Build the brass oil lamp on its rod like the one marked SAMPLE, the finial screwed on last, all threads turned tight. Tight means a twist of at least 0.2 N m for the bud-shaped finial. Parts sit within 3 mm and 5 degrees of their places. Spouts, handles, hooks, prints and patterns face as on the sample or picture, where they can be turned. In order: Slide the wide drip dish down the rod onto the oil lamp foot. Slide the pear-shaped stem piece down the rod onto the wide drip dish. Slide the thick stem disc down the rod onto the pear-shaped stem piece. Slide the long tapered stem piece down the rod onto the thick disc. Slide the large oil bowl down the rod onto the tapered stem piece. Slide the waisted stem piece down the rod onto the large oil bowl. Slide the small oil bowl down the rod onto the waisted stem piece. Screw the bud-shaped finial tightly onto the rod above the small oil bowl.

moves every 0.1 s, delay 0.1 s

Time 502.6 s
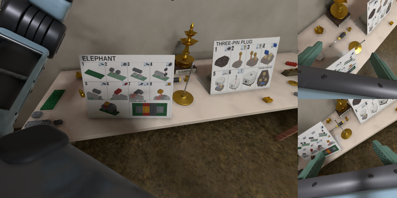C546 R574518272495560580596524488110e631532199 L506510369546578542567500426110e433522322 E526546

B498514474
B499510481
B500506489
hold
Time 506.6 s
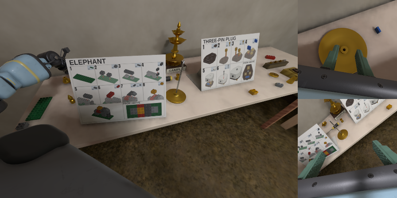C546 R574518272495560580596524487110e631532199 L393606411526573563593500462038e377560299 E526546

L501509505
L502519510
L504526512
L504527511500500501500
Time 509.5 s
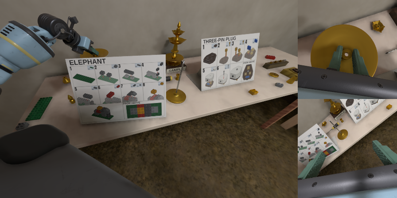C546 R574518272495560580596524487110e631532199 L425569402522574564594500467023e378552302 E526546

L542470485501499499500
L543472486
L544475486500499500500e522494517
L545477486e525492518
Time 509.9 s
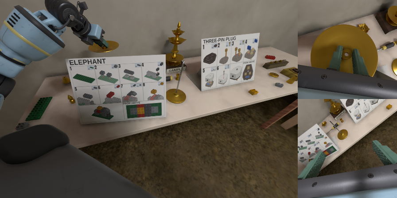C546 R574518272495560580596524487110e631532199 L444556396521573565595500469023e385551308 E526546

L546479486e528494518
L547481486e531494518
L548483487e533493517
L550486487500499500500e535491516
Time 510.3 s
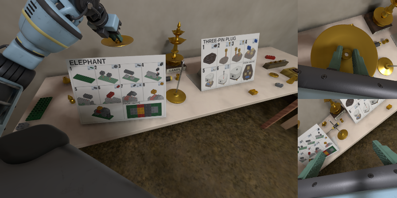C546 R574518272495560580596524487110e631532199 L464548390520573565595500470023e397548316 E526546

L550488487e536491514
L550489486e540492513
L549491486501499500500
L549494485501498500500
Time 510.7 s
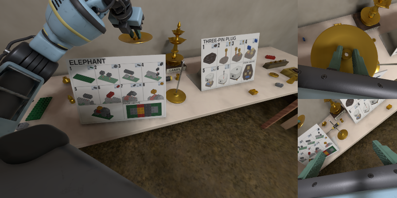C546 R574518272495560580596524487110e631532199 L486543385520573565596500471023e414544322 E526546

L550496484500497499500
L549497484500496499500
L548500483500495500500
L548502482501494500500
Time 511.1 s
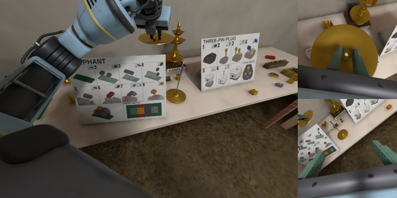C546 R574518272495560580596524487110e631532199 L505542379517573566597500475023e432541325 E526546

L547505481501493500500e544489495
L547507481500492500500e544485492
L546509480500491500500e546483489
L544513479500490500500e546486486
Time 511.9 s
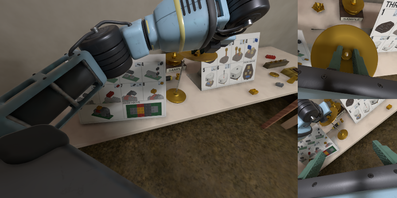C546 R574518272495560580596524487110e631532199 L548552361496573568600500505023e474532315 E526546

L528517482501490500500e542503471
L519510487500493500500
L509504494
hold
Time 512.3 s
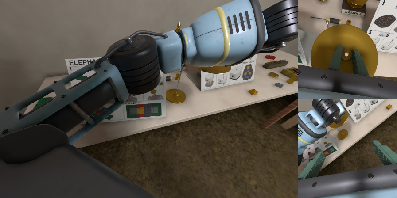C546 R574518272495560580596524487110e631532199 L559559354487573567598500519023e492533302 E526546

hold
hold
L492499507
L483500515
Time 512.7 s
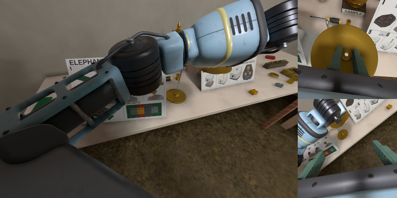C546 R574518272495560580596524488110e631532199 L559559355487573567598500518023e493533302 E526546

L472500525
L465500531
L464500532
L468500529
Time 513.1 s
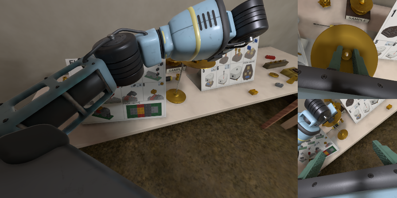C546 R574518272495560580596524488110e631532198 L546559366487573567598500519023e482534310 E526546

L478502520501499500500
L488505510
L496506503
L499506500
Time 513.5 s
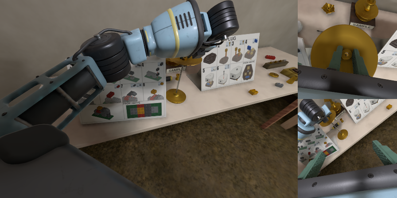C546 R574518272495560580596524488110e631532199 L538561374487573567598500519023e473535316 E526546

L500505499
L500504500
L500502500
hold
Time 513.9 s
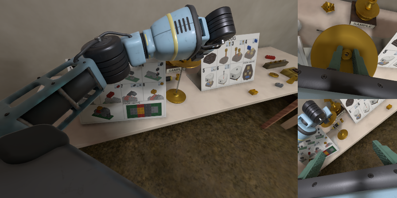C546 R574518272495560580596524487110e631532199 L538564374487573567598500519023e472537316 E526546

hold
hold
L500508499
L500519499
L500530500
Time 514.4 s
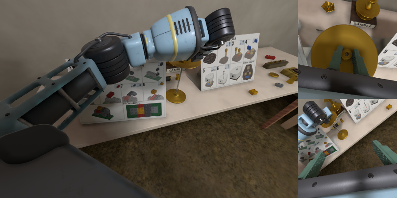C546 R574518272495560580596524488110e631532199 L538565374487573567598500519023e472538317 E526546

L500536500
L500540499
L500539499
L500539499
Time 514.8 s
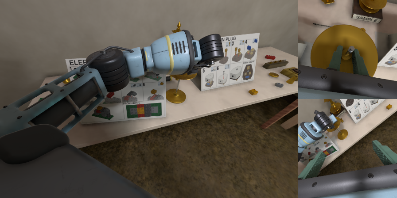C546 R574518272495560580596524488110e631532199 L538581374486573567598500520024e471546317 E526546

L500538499
L500537499
L500535499
L500531499
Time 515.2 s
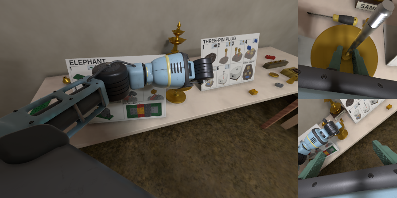C546 R574518272495560580596524487110e631532199 L538599374487573567598500519023e471555317 E526546

L501526499
L500519499
L499513500
L500506500
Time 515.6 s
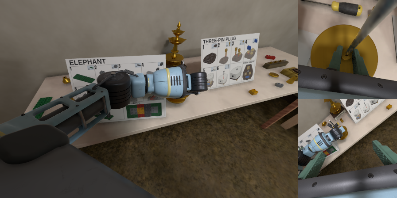C546 R574518272495560580596524487110e631532199 L538611374486573567598500519023e472562315 E526546

hold
hold
hold
L500499500
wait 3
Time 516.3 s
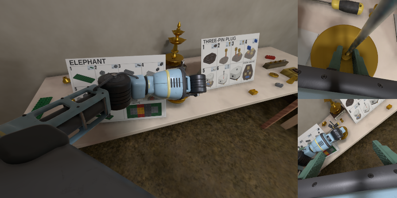C546 R574518272495560580596524487110e631532199 L538612374486573567598500519023e472562315 E526546

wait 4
L500500500500500500514
hold
hold
hold
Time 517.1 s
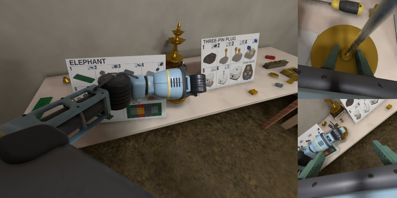C546 R574518272495560580596524488110e631532199 L538612374486573567598500519037e472562315 E526546

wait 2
L501493492
L503484483
L505471477
L506461475500500500503
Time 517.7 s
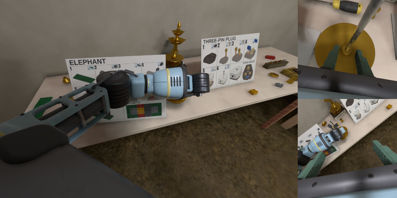C546 R574518272495560580596524488110e631532199 L539608369487573567598500519037e472561316 E526546

L506453481
L505449490500501500500
L503447495e501463502
L499446497500501500503e498461502
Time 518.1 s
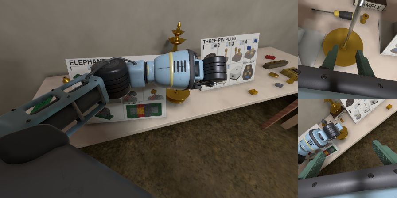C546 R574518272495560580596524488110e631532199 L541587362488573568598500518040e472552317 E526546

L493446500
L488449503
L481452506499500500500
L474455509499500501505
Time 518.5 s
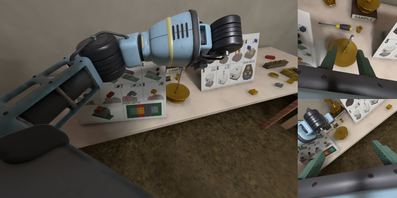C546 R574518272495560580596524488110e631532199 L537563362488573568598500517043e469537318 E526546

L467461513499499500500e473472505
L461468516e466475506
L455476518499499500500e461485507
L453484520499499500504e461494507
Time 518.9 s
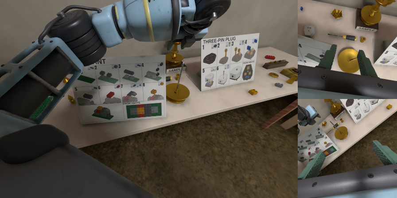C546 R574519272495560580596524488110e631532199 L522547368488574566598500518048e457526320 E526546

L452490521499498500500e459497505
L451494521499498500500e460501504
L450498522498498500500e459504502
L450502522498499500504
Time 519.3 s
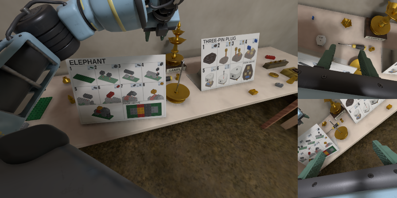C546 R574518272495560580596524488110e631532199 L500543377487575565598500520052e439524323 E526546

L451505522499499500500
L452507521499498500500
L451508520
L450510519499498500500
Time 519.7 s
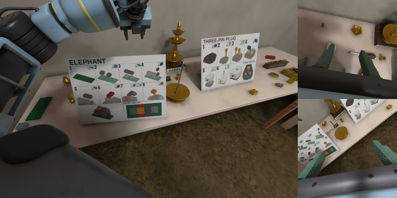C546 R574518272495560580596524488110e631532199 L479545386485576563597500523056e422527322 E526546

L450512517
L451513516500498500504
L450515515500498500500
L450517513e467508487
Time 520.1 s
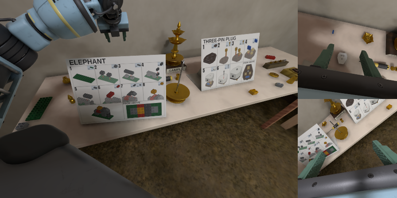C546 R574518272495560580596524488110e631532199 L456550394484577562597500525060e407532319 E526546

L451518512500499500500
L451518511
L451521509500498500500
L451522508500498500503
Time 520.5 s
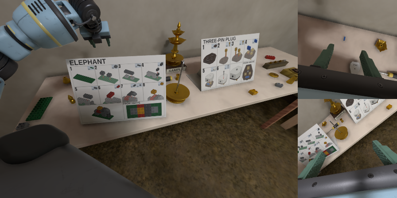C546 R574519272495560580596524488110e631532199 L434559399483577561596500527060e393537313 E526546

L452523507501499500500
L452524506501499500500
L453525505
L452526504501498500500
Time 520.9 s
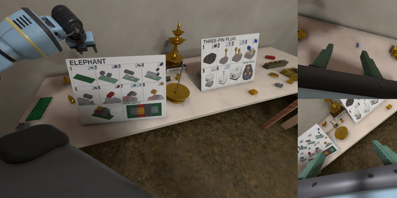C546 R574518272495560580596524488110e631532199 L413570402482577562596500529063e382542306 E526546

L453527503
L454528502501499501500
L455529501501499501500
L455529500501499500500
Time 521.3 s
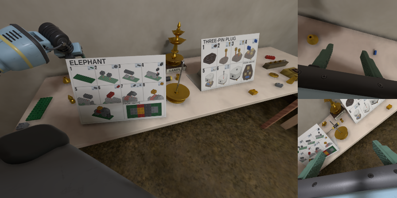C546 R574518272495560580596524488110e631532199 L392582403480576562595501530063e375545299 E526546

L455530499502499500500
L456531498
L458531497501499500500
L460529497501499500500
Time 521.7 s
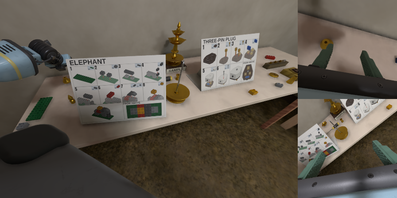C546 R574518272495560580596524488110e631532199 L372595402479574563595500532063e370547293 E526546

L468524497501499501500
L478517498
L489508499501500500500
hold
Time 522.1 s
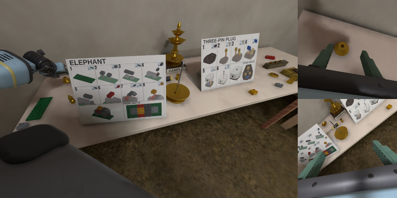C546 R575518272495560580596524488110e631532199 L360605401477573564595500533063e368549291 E526546

L501500500
hold
hold
hold
L496506502
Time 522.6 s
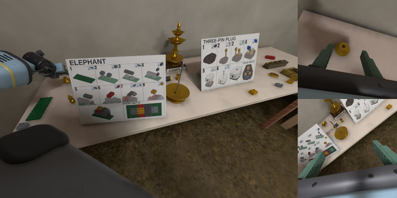C546 R574518272495560580596524487110e631532199 L360605401478573565595500532063e368549290 E526546

L492514505
L492522507
L494525509
L496524509
